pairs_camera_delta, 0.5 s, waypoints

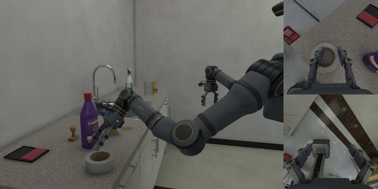R 460 69 1361, 1 98 20, 86 -11 50, 106. L -185 194 802, -57 80 -20, -52 -16 84, 44. Camera 448, 0 -98 -20

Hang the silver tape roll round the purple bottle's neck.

R: position x=+0 y=+0 z=+1 rotation rx=+0.0 ry=+0.0 rz=+0.1 | L: position x=+11 y=+19 z=+36 rotation rx=+0.4 ry=+0.1 rz=-0.1 grip=-4
